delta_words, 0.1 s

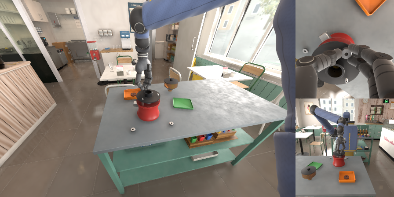R -27 304 579, 0 100 0, 62 0 79, 12, tips 0 -17 176, 15 17 177, -15 17 177. Camera 1336, 0 57 82, 100 0 0

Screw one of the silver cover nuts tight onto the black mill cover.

R down 4 close 12t500512495i500491497m500489496
